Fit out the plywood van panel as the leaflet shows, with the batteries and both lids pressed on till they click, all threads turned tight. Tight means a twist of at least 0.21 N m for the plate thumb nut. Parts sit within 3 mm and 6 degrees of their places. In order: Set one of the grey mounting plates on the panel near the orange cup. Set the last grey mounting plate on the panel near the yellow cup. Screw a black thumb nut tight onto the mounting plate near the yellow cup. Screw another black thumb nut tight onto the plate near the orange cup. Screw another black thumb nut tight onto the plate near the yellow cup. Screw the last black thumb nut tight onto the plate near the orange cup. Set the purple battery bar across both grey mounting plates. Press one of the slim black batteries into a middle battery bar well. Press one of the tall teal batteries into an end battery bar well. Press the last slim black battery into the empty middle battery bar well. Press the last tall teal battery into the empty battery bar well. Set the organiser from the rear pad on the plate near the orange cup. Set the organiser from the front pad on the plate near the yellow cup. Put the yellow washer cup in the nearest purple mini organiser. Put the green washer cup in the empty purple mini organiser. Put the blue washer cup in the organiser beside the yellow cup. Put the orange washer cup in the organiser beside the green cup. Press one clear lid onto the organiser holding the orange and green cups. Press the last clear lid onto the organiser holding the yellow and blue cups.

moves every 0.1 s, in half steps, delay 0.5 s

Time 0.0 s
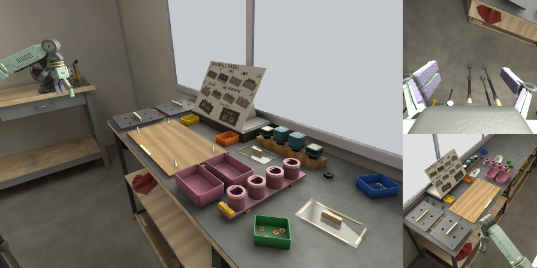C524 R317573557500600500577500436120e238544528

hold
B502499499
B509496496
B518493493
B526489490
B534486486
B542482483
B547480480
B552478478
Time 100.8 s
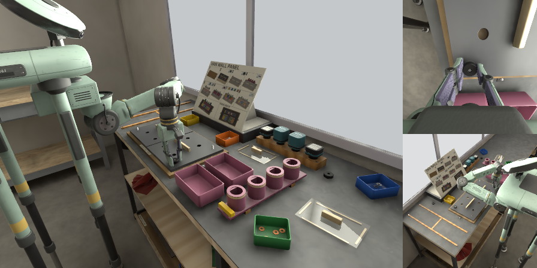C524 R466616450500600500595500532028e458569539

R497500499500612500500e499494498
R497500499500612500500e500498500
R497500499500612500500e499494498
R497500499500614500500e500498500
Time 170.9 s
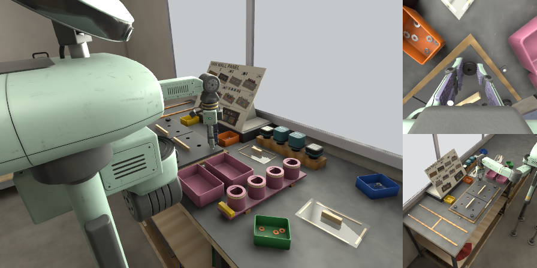C524 R503614475500600500487500401028e422554434

hold
hold
R500500500500550500500
R500500500500598500500e500530511
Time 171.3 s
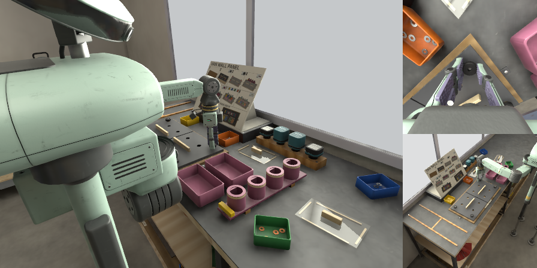C524 R503615475500600500487500401028e422555435

R500500500500618500500
R500500500500620500500
R500500500500620500500
R500500500500620500500
R500500500500618500500
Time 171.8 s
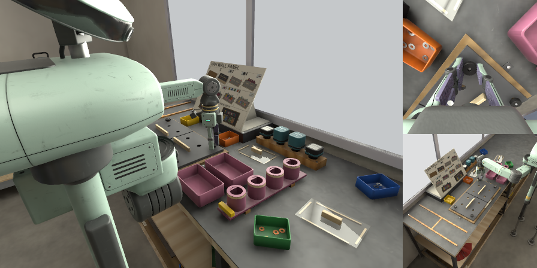C524 R503615475500600500453500412028e422558435

R500500500500620500500
R499500498500620500500e503526507
R499500498500620500500
R499500498500618500500e500500500
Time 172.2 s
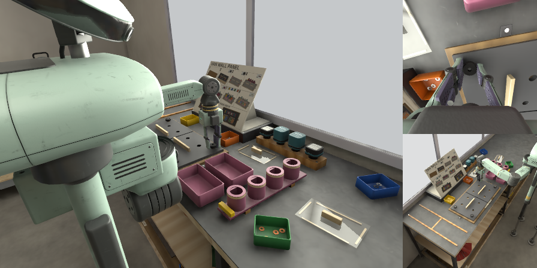C524 R503615475500600500402500481028e421564437

R499500498500620500500e502492499
R499500498500620500500
R499500498500620500500
R499500498500622500500e498486496
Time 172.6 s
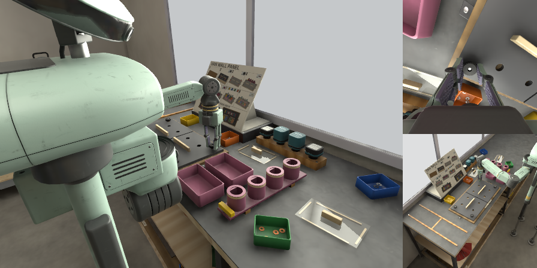C524 R503615475500600500432500573028e422569438

R499500498500620500500
R499500498500616500500
R499500498500618500500
R499500498500618500500e498486496
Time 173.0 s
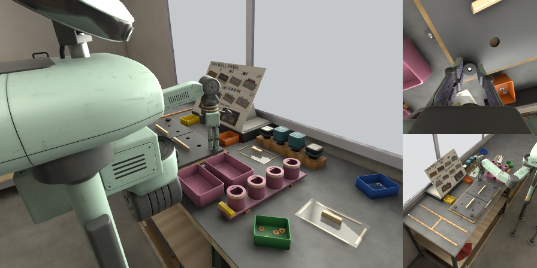C524 R503615475500600500504500600028e422570439

R500500500500616500500
R500500500500620500500
R500500500500620500500
R500500500500620500500
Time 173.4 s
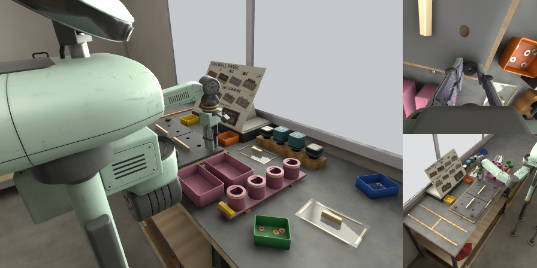C524 R503615475500600500581500558028e422570439

R500500500500612500500
R500500500500570500500
R500500500500524500500
hold
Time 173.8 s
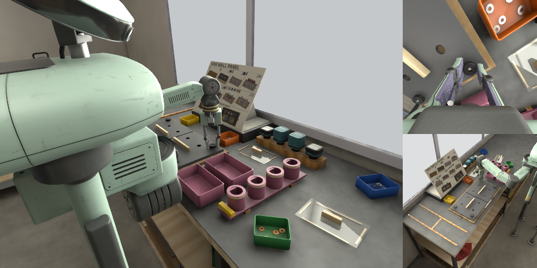C524 R503615475500600500597500475028e422570439

hold
R500500500500500500510
R500500500500500500508
hold
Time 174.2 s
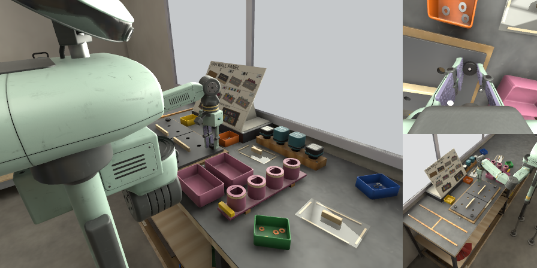C524 R503615475500600500570500429028e422573439

hold
R500500500500492500500
R500500500500454500500e497466493
R500500500500412500500e494446487
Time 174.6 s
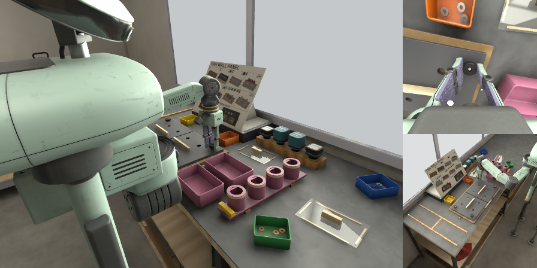C524 R503615475500600500570500428033e422573439

R499500498500394500500
R500500500500392500500
R500500500500390500500
R498500501500388500500
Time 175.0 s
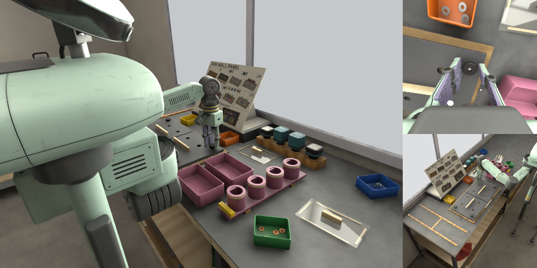C524 R503615475500600500580500439036e422570439

R500500500502390499500
R500500500502388499500e498484494
R500500500500390500500
R500500500499390498500
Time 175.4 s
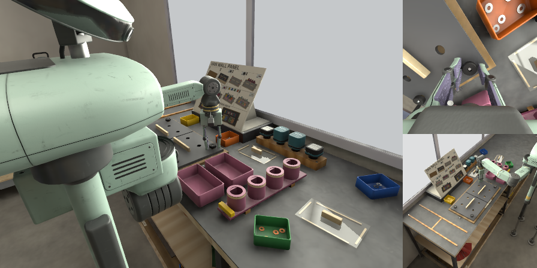C524 R503615475499600500599501517036e422562437

R500500500500390500500
R500500500500390500500
R500498500500388500500e502484495
R500500500500388500500e498506501
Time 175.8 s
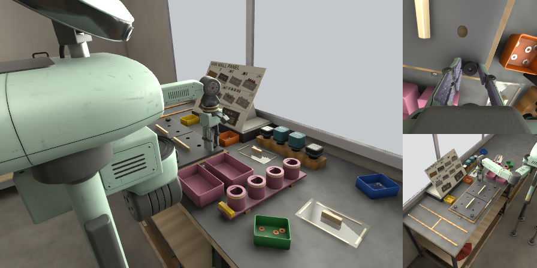C524 R503615475500600500554500584036e422558436

R500500500500390500500e497512503
R500500500500388500500
R500500500500390500500e500502500
R500500500500390500500e498506501
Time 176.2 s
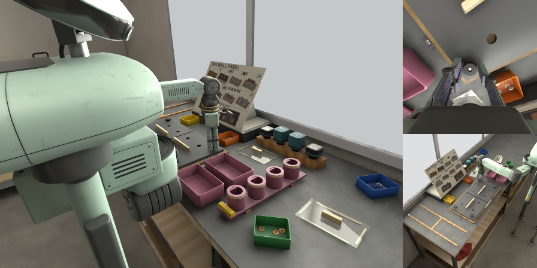C524 R503615475500600500474500597036e423553434

R500500500500390500500e499498498
R500500500501392502500e498504501
R500500500500390500500
R500500500500390500500e500500500
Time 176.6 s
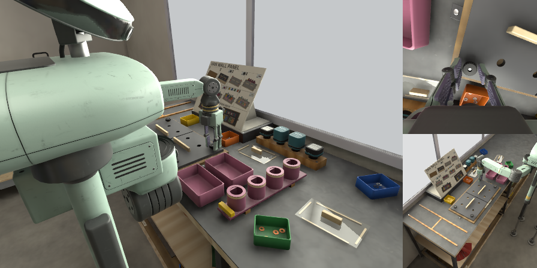C524 R503615475500600500411500545036e422554434

R499500498500392500500e499508503
R502500499500398500500
R500500500500436500500
R500500500500478500500
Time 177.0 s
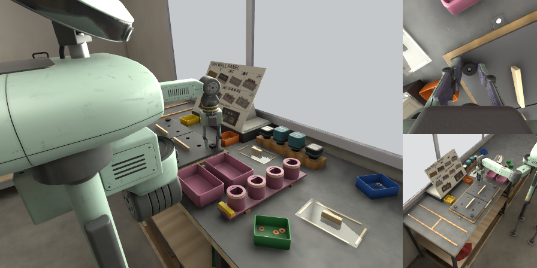C524 R503615475500600500407500464036e422554434

R500500500500496500500
hold
R500500500
R500500500500502500487
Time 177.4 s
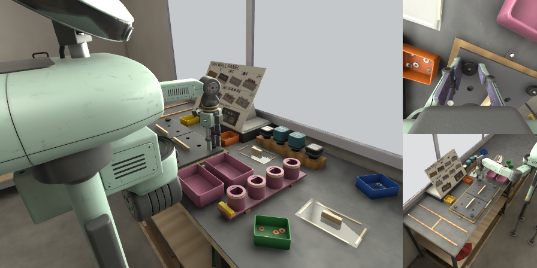C524 R503615475500600500451500413036e422553434

hold
R500500500500500500500
hold
hold
hold
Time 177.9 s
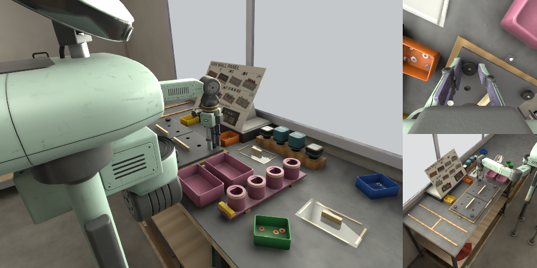C524 R503615475500600500452500412036e422553434

R500500500500500500493
R500500500500500500504
R500500500500508500500
R500500500500546500500
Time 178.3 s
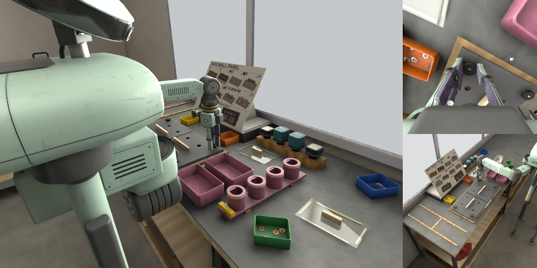C524 R503615475500600500452500412028e422553434

R500500500500588500500
R500500500500608500500
R500500500500610500500
R500500500500610500500
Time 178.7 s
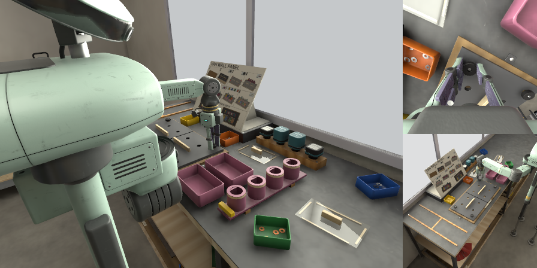C524 R503615475500600500450500414028e422553434

R500500500500612500500
R500500500500610500500e499532509
R500500500500608500500
R500500500500612500500
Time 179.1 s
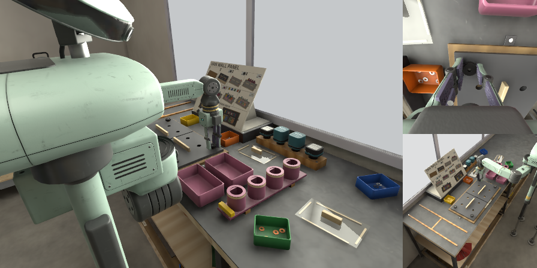C524 R503615475500600500405500469028e422558436

R500500500500612500500
R502500499500612500500
R502500499500612500500
R502500499500612500500
